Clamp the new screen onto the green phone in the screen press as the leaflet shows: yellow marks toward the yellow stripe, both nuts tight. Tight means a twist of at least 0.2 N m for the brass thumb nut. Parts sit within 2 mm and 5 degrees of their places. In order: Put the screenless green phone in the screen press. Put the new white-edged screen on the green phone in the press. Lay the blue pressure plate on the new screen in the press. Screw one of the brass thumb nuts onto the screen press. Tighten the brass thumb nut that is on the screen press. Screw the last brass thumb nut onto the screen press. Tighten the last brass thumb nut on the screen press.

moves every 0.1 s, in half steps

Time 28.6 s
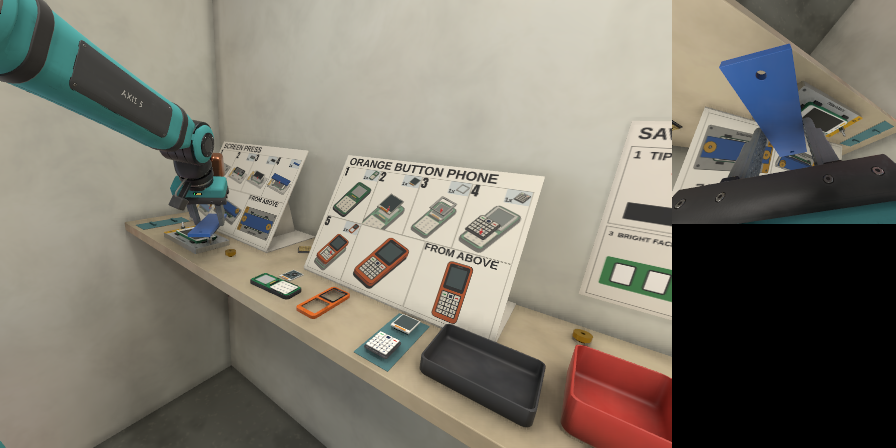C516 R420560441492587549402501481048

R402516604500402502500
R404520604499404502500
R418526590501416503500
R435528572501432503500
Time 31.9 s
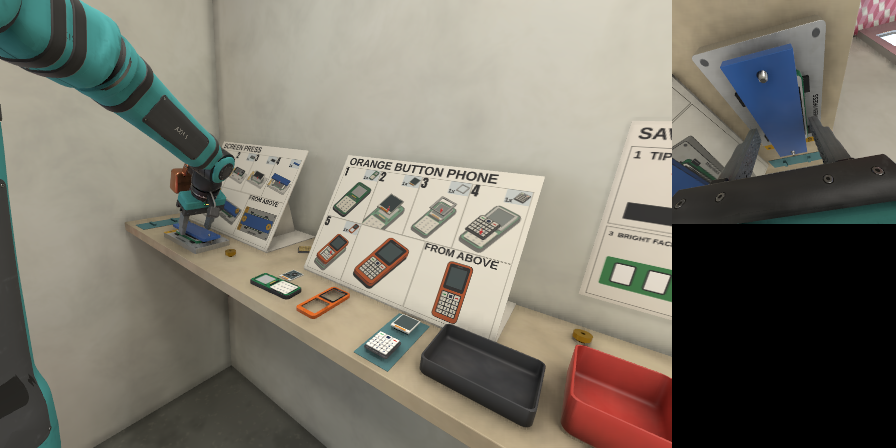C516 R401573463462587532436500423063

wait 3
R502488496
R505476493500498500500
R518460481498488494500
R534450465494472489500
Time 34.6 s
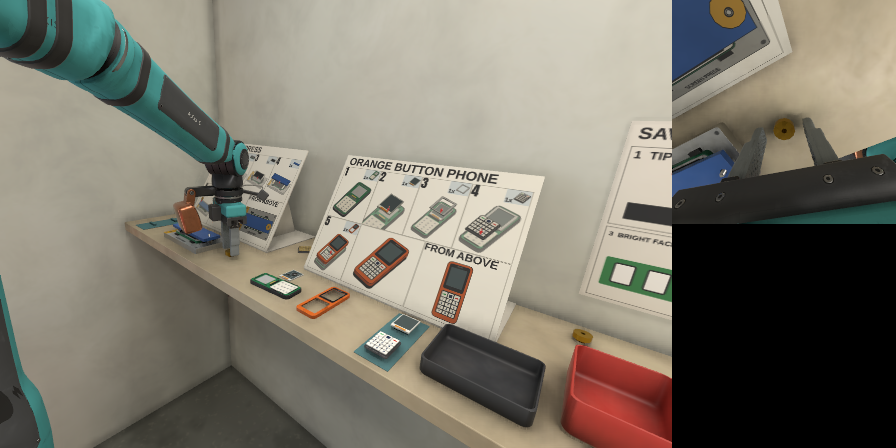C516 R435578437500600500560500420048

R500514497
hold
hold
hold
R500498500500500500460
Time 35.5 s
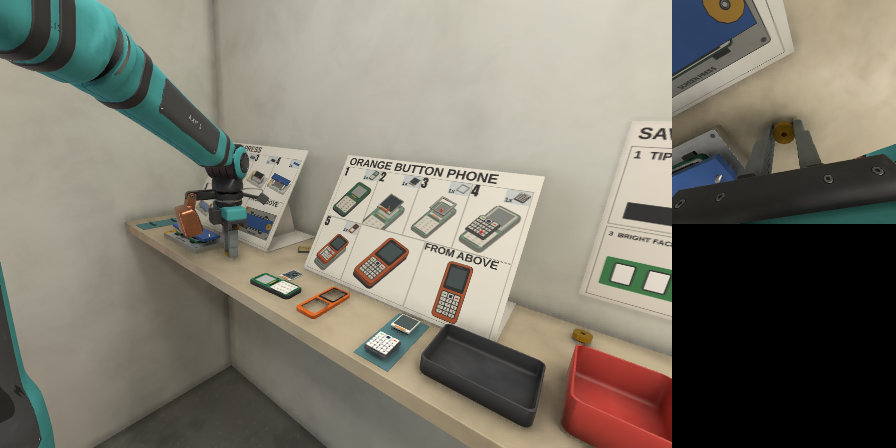C516 R435579437500600500561500421025

R498486499
R497472500500498500500
R487448507500488500500
R472434516500472500500
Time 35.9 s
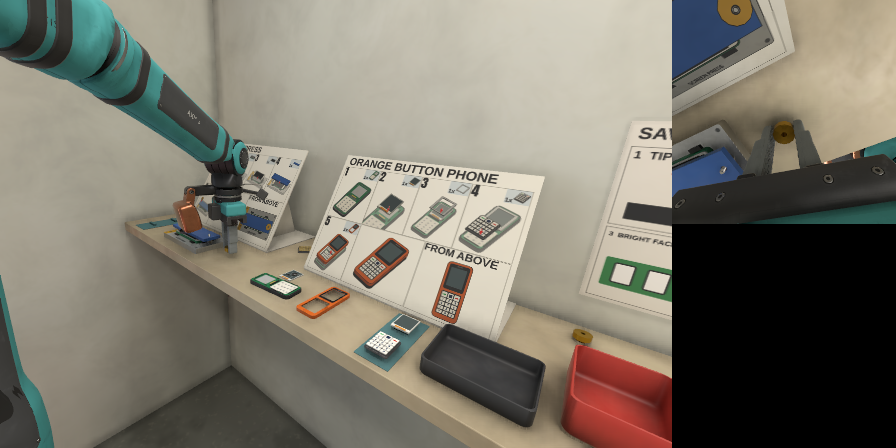C516 R434575437500600500562500422025

R445432538500448500500
R421444553500430500500
R416470557500428500500
R428492548500440500500
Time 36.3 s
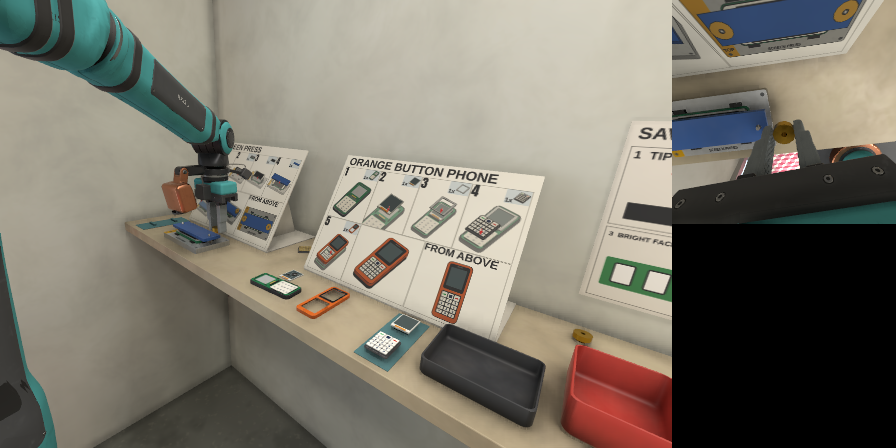C516 R423565445500600499586499449025

R455508529501462502500
R479516512
R494512502
hold
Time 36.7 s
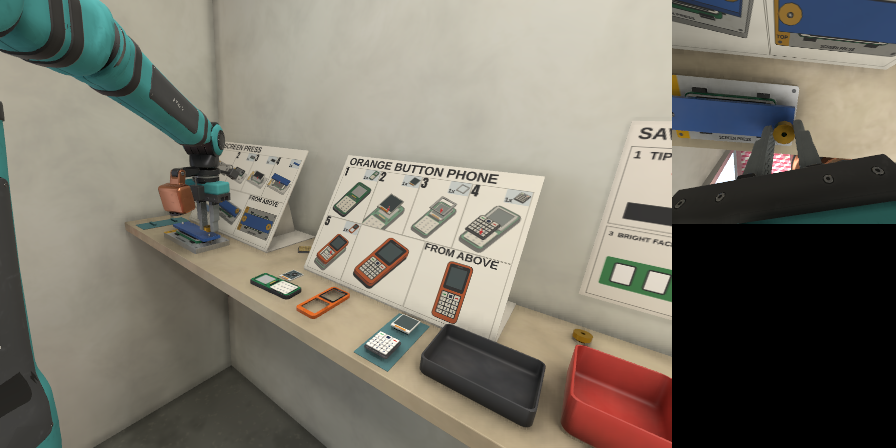C516 R417568449500600500593500464025

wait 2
R501498497
R500500500
R500502500
R500504500
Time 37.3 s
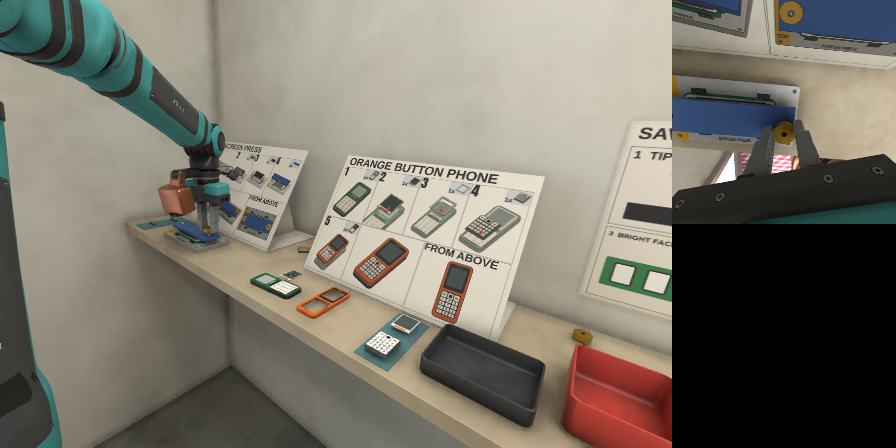C516 R417568449500600500593500464025

R499506498
R499506498
R499504498
R502502499
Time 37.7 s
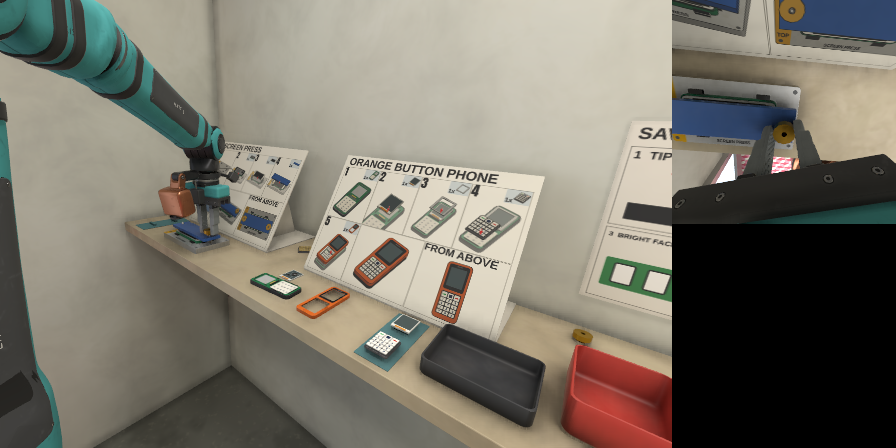C516 R417570449500600500593500464025

R499498498
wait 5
R500498500502518499500
R500498500502542499500
R500498500500580500500
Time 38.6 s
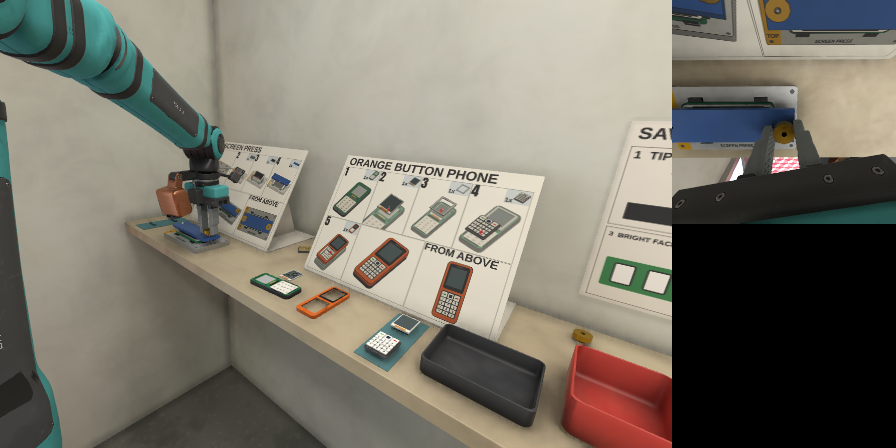C516 R417570449500600500587500450025

R500498500500610500500
R502498499500630500500
R501498499500636500500
R501498498501638498500
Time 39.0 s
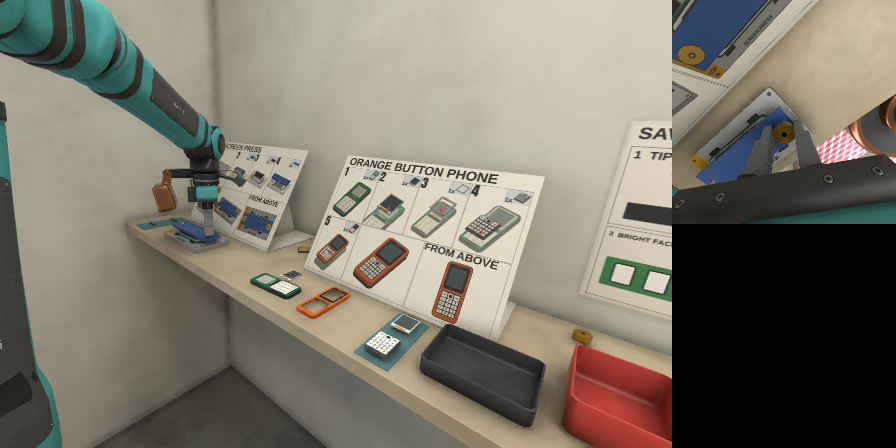C516 R417570449500600500528500404025

R501498498501638498500
R500498500500638500500
R500498500500638500500
R500498500500638500500
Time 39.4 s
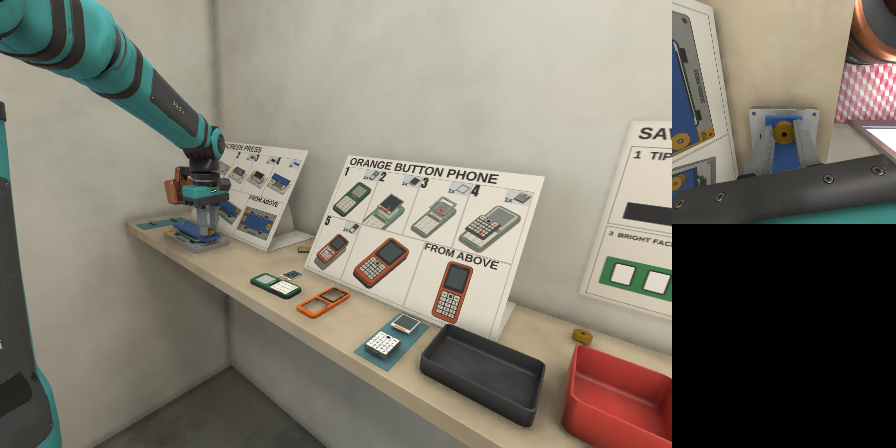C516 R417570449500600500448500415025

R500498500502638499500
R500498500502638499500
R500498500501636498500
R500498500500636500500
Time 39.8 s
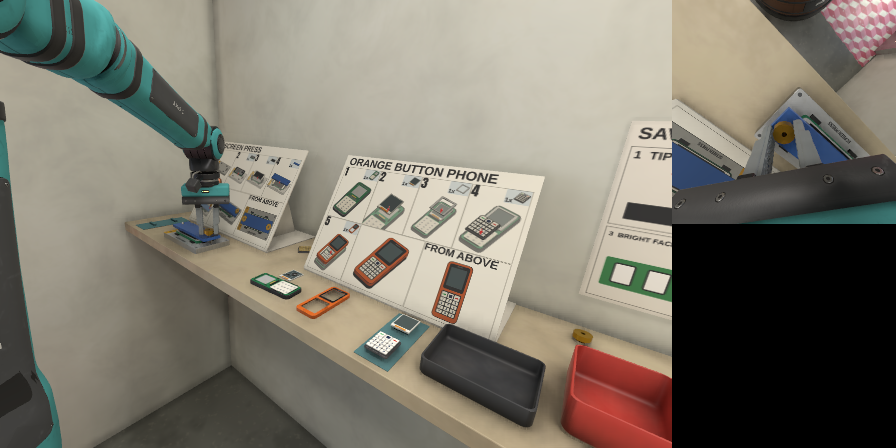C516 R417570449500600500402500482025

R500498500500636500500
R500498500500638500500
R500498500502638498500
R500498500501638497500
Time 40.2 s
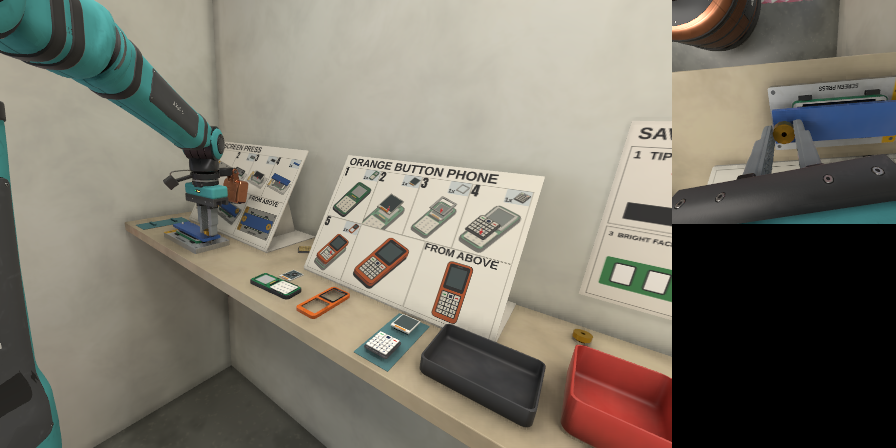C516 R416570449500600500421500561025

R500498500502638499500
R500498500500638500500
R500498500500636500500
R502498501500636500500
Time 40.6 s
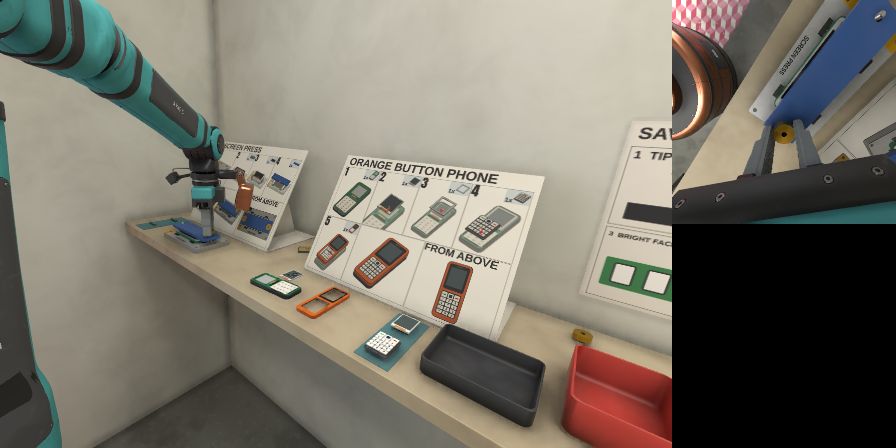C516 R416570449500600500492500600025

R502498500500636500500
R502498500500638500500
R502498500500638500500
R502498499500636500500
